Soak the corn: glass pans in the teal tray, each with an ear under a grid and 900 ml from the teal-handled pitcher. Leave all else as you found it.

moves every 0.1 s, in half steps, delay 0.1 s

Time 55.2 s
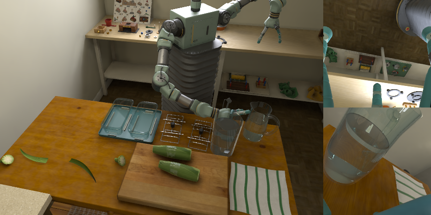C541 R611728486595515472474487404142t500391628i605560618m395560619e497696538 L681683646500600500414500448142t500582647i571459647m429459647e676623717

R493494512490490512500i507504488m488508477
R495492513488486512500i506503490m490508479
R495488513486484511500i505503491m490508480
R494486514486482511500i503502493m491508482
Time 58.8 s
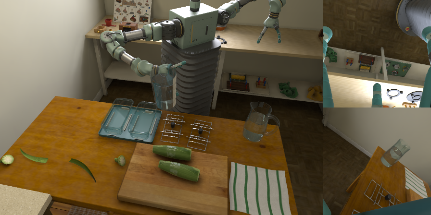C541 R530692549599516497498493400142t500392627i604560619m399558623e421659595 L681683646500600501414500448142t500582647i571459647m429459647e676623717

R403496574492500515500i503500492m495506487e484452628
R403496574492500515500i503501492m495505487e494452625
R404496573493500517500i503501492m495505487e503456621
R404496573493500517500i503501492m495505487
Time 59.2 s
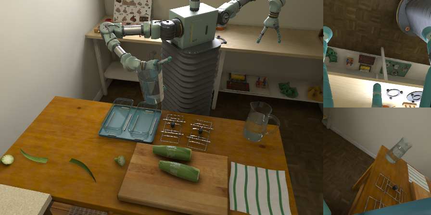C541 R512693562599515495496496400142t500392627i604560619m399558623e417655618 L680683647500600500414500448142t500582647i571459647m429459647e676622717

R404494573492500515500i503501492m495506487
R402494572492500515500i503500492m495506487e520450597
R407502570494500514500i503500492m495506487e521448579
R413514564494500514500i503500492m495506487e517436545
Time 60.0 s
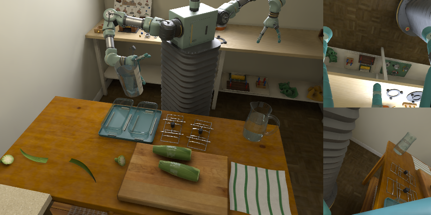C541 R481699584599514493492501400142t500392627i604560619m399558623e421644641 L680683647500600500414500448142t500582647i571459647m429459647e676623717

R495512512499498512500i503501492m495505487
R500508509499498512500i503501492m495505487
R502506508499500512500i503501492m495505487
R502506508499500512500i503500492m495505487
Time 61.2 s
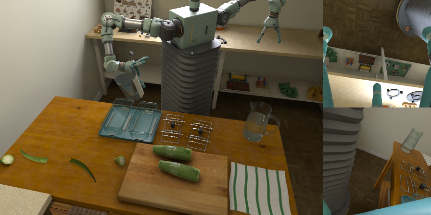C541 R479706586600507496494518402142t500392627i604560619m399559623e419646632 L680683647500600501414500448142t500582647i571459647m429459647e676623717

Ri503501492m495505488
R500492504i503500492m495505488
R500494504490500516500i503500492m495505488
R501494506492500515500i503500492m495505488
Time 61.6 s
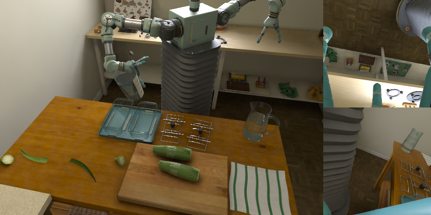C541 R479706587600508496494518402142t500392627i604560619m399559623e419646632 L680683647500600500414500448142t500582647i571459647m429459647e676623717

R503494505494500514500i503501492m495505488
R503494505495500512500i503501492m495505488
R504494505496500511500i503501492m495505488
R504494503499500512500i503501492m495505488
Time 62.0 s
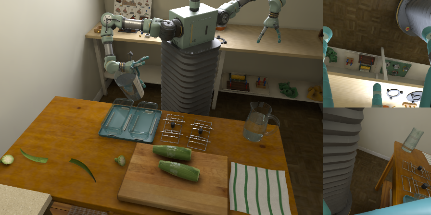C541 R479707587600506496495521402142t500392627i604560619m399559623e419646631 L680683647500600501414500448142t500582647i571459647m429459647e676623717

R504492503499500512500i503501492m495504488
R502490504501500511500i503501492m495504488
R502488504501502511500i503501492m495504488
R502488504501502511500i503501492m495504488
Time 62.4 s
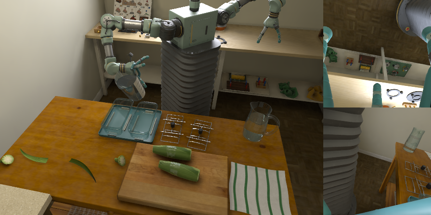C541 R480707586600503497496528404142t500392627i604560619m399559623e418647628 L680683647500600501414500448142t500582647i571459647m429459647e676623717

R501486502499500512500i503501492m495504488
R500484500499500512500i503500492m495504488e504476513
R499480498499500512500i503500492m495504488e504474509
R499480498501500511500i503500492m495504488e504472509
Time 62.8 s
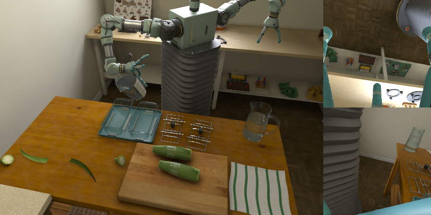C541 R480706586600501496496535406142t500392627i604560619m399559622e418646627 L680683647500600500414500448142t500582647i571459647m429459647e676623717

R499478498501500511500i503501492m495504488
R499480498501500511500i503501492m495504489
R498480496501500511500i503501492m495503489
R499482498501500511500i503501492m495503489
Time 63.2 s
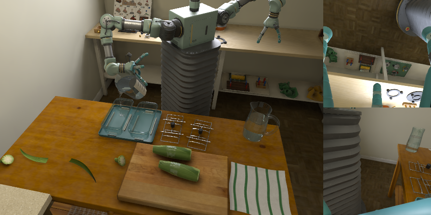C541 R480703585600498496498541409142t500392627i604560619m398559622e418646625 L680683647500600501414500448142t500582647i571459647m429459647e676623717

R499482498499500512500i503501492m495503489
R500484500497500512500i503501492m495503489
R499486503495500513500i503501492m496503489
R499488503495500513500i503501492m496503489
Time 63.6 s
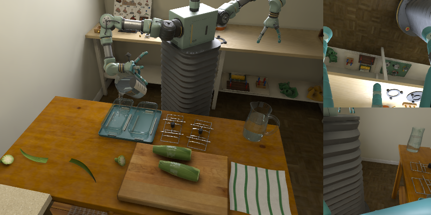C541 R479702583600496497499546411142t500392627i604560619m398559621e418644623 L680683647500600501414500448142t500582647i571459647m429459647e676623717

R499488503495500512500i503501492m496503489
R501488502495500512500i503501492m496503489
R501488502496500511500i503501492m496503489
R501488502497500512500i503501492m496503489
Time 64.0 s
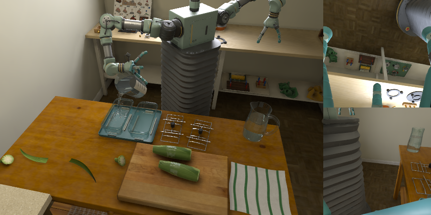C541 R479701583600495497499548412142t500392627i604560619m397559621e418644623 L680683647500600500414500448142t500582647i571459647m429459647e676623717

R499488503497500512500i503500492m496503490
R499488503i503500492m496503490
R499488503495500513500i503501492m496503490
R500488500497500512500i503501492m496503490
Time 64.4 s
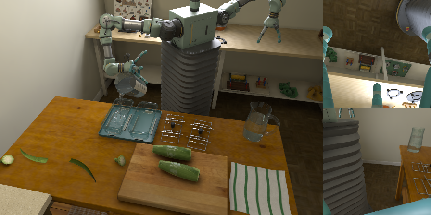C541 R479700582600494497500551414142t500392627i604560619m397559621e418644622 L680683647500600501414500448142t500582647i571459647m429459647e676623717

R500488500i503501492m496503490
R500488500496500511500i503501492m496503490
R499488503496500511500i503501492m496503490
R499488503499500512500i503501492m496503490
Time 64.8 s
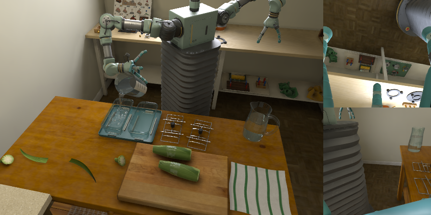C541 R479700582600494497500553415142t500392627i604560619m397560620e418643621 L680683647500600500414500448142t500582647i571459647m429459647e676623717

R499490503497498512500i503501491m496502490
R499490503497498512500i503501491m496502490
R499490503497498512500i503501492m496502491
R499488503499498512500i503501492m497502491
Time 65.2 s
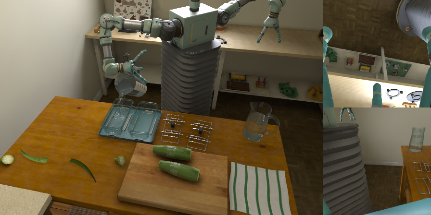C541 R478699581600493497502555417142t500392627i604560619m396560619e418643620 L680683647500600500414500448142t500582647i571459647m429459647e676623717

R500488504499498512500i503501492m497502491
R500488504499496512500i503501492m497502491
R500490504498496510500i503501492m497502491
R497490504498498510500i503501492m497502492
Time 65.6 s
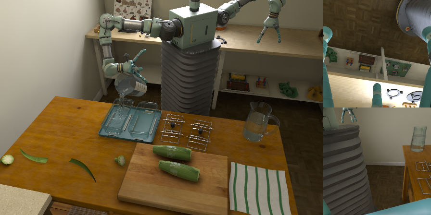C541 R478698581600492499503558418142t500392627i604560619m396560619e418643619 L680683647500600501414500448142t500582647i571459647m429459647e676623717

R497490504498498510500i503501492m497502492e503482510
R497488504499496512500i503501492m497502492e503482510
R499488503499496512500i503501492m497502492
R500488504499496512500i503501492m498502492
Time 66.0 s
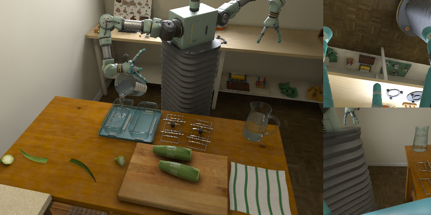C541 R477698581600491501506560420142t500392627i605560618m396560618e418643618 L680683647500600501414500448142t500582647i571459647m429459647e676623717

Ri503501492m498502492
Ri502501492m498501492
Ri502501492m497501492
Ri502501492m497501492
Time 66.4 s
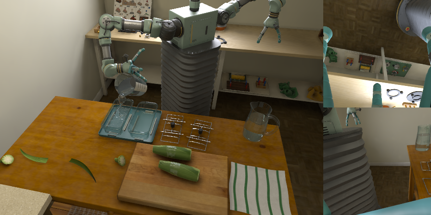C541 R477697581600491502507562422142t500392627i605560618m396561618e418643617 L681683647500600500414500448142t500582647i571459647m429459647e676623717

Ri502501492m498501492
Ri502501492m498501492
Ri503501492m498502492
R501492506496498511500i503501492m500500498
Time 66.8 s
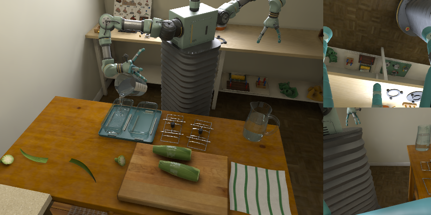C541 R477697581600491502507562422142t500392627i605560618m395560618e418643617 L680683647500600500414500448142t500582647i571459647m429459647e676623717

R499490507500494509500i503501492m502499500
R498488510502492508500i503501492m504497505
R498488510502492508500i503501492m504497505
R498488510502492508500i503501492m503498503
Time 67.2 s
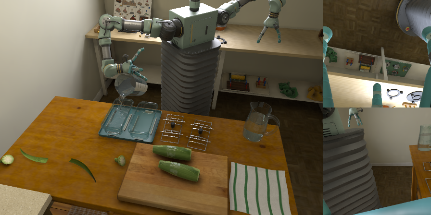C541 R477697582599490505510564423142t500392627i605560618m399558623e419643616 L680683647500600500414500448142t500582647i571459647m429459647e676623717

R497486508502492508500i502501492
R497486508502494508500i502501492
R499486507502496508500i502501492
R501486506502498508500i503501492m497502496
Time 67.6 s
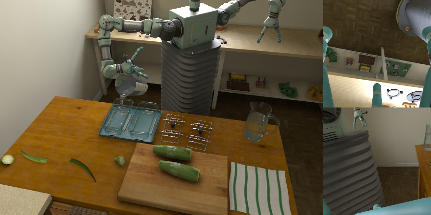C541 R476696582599488509514567427142t500392627i605560618m405554631e419642614 L680683647500600501414500448142t500582647i571459647m429459647e676623717

R502486504503498505500i503501492
R501486502503500505500i503501492
R501486502504500505500i503501492m496502495
R501484502505500506500i503501492m496502496
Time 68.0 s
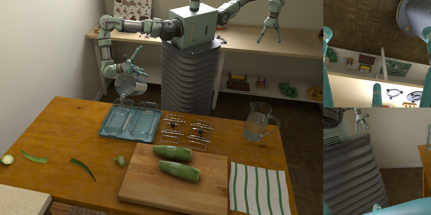C541 R476695582599486510517570431142t500392627i605560618m406554631e419642613 L680683647500600500414500448142t500582647i571459647m429459647e676623717

R501484502503498505500i503501492m496502495
R501484497503500505500i502501492m495502493
R499484494504502505500i502501492m497502495
R499484494504502505500i502501492m496502495
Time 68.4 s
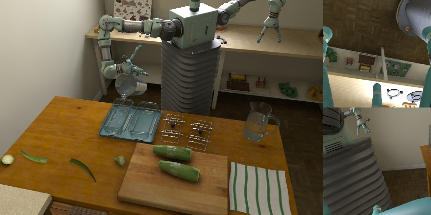C541 R476693582598482509519573435142t500392627i605560618m404555629e419642611 L681683647500600500414500448142t500582647i571459647m429459647e676623717

R500486496503502505500i503501492m496502494
R501488497501502506500i503501492m496502493
R500490500499502507500i502501492m496502492
R500490500499502507500i502501492m496502491
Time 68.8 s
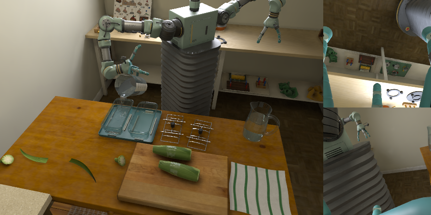C541 R476692580598479507521576439142t500392627i605560618m404555629e419642610 L680683647500600501414500448142t500582647i571459647m429459647e676623717

R500490500i502501492m495503490
R500490500499502507500i502501492m494503488
R501490502i502501492m493504487e501486515
R501490502499500507500i503501492m493504487
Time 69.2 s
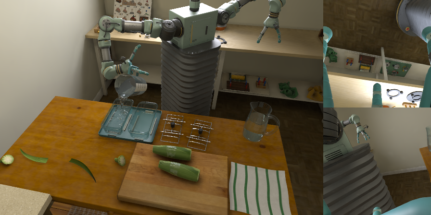C541 R476691579597478505521577440142t500392627i604560618m401557625e419642610 L680683647500600500414500448142t500582647i571459647m429459647e676623717

R501490502499500507500i503501492m494503487
Ri503501492m495502488
R501490502500500509500i503501492m496502490
R501490502i503501492m497501491
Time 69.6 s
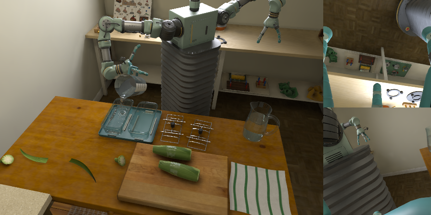C541 R476691578597476505522578441142t500392627i605560618m396560619e419643610 L680683647500600500414500448142t500582647i571459647m429459647e676623717

Ri503501492m497501492
R499492503499500507500i503501492m497501492
R499492503i502501492m497501492
R501492502499500507500i502501492m497501492
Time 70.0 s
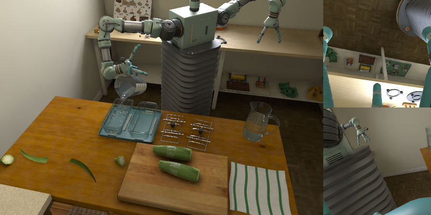C541 R475690578597476505522579443142t500392627i605560618m396561618e419643610 L681683647500600500414500448142t500582647i571459647m429459647e676623717

R501492502499500507500i502501492m497501492
R501492502i503501492m497500492
Ri503501492m497500492
R501490502497500508500i503501492m497501492
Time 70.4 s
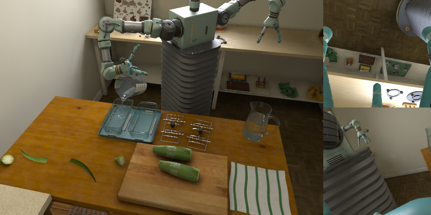C541 R475690577597475504523579444142t500392627i605560618m395560618e419643609 L680683647500600500414500448142t500582647i571459647m429459647e676623717

R501490502499500507500i502501492m497501492
Ri502501492m497501492
R500492504i502501492m497501492
R499492503500500509500i502501492m498501492
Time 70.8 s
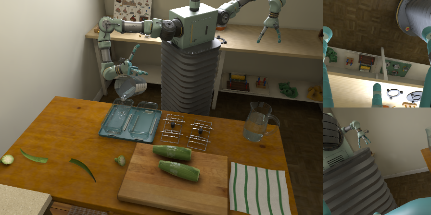C541 R475690577597474504524580445142t500392627i605560618m395560618e419643609 L680683647500600500414500448142t500582647i571459647m429459647e676623717

Ri502501492m498501492
R502492504499500507500i502501492m498501492
R502492504i503501492m498501492
Ri503501492m498501492
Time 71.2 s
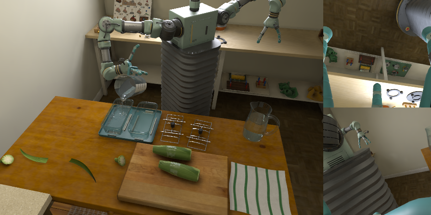C541 R475690577597474504524581446142t500392627i604560618m395560618e419643608 L680683647500600501414500448142t500582647i571459647m429459647e676622717

R502492504499500507500i503501492m498501492
Ri502501492m498501492
Ri502501492m497501492
R500494504i502501492m497501492
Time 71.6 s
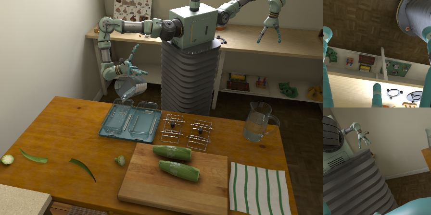C541 R475690576596473504524581446142t500392627i605560618m395560618e419643608 L680683647500600501414500448142t500582647i571459647m429459647e676622717

Ri502501492m497501492
Ri502501492m497501492
Ri502501492m497501492
Ri502501492m498501492
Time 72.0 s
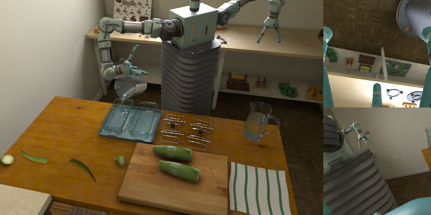C541 R475690576596473504524581446142t500392627i605560618m395560618e419643608 L680683647500600500414500448142t500582647i571459647m429459647e676623717

Ri502501492m498501492
R502492504i503501492m497501492
R501490502499500507500i503501492m497501492
R501490502501500506500i503501492m497501492
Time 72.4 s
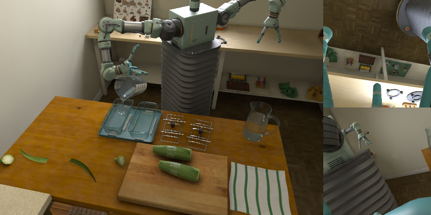C541 R475690576596473504524581446142t500392627i604560618m396561618e419643608 L681683647500600500414500448142t500582647i571459647m429459647e676622717

Ri502501492m497501492
R500492504i502501492m497501492
R500492504499500507500i502501492m497501492
Ri502501492m497501492
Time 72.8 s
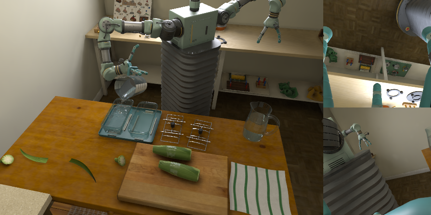C541 R475689576596473503525581447142t500392627i605560618m396560618e419643608 L681683647500600501414500448142t500582647i571459647m429459647e676622717

R502492504500500509500i502501492m497501492
Ri502501492m497501492
R501490502499500507500i502501492m497501492
Ri502501492m497501492
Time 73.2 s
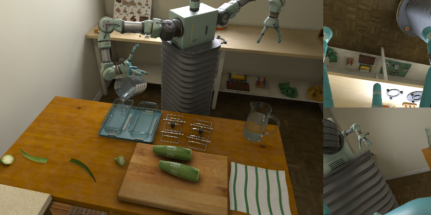C541 R474689576596473503524582448142t500392627i605560618m395560618e419643608 L680683647500600500414500448142t500582647i571459647m429459647e676623717

R502492504499500507500i503501492m497501492
Ri503501492m497501492
R500494504i503501492m497501492
R500492504499500507500i502501492m497501492
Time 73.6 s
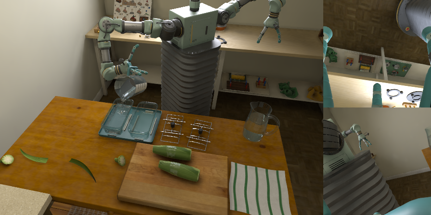C541 R474689575596473503525582448142t500392627i605560618m395560618e419643607 L681683647500600500414500448142t500582647i571459647m429459647e676622717

R499492503501500506500i502501492m497501492
Ri502501492m497501492
Ri502501492m497501492
R502494504i502501492m497501492
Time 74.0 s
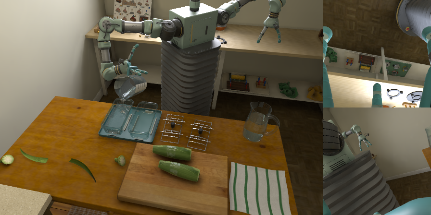C541 R474689575596472503525582449142t500392627i605560618m395560618e419643607 L680683647500600500414500448142t500582647i571459647m429459647e676623717

R502492504499500507500i502501492m497501492
Ri502501493m497501493
R501492502i502501493m497501493
R499494503501500506500i502501493m497501493
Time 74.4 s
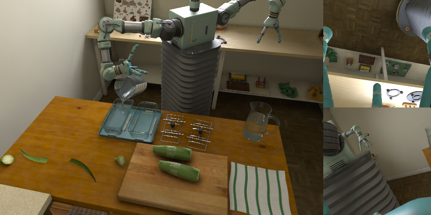C541 R474689575596472503525583450142t500392627i605560618m395560618e419643607 L681683647500600500414500448142t500582647i571459647m429459647e676622717

Ri502501493m497501493
Ri502501493m497501493
R502492504498500505500i502501493m497501493
Ri502501493m497501493
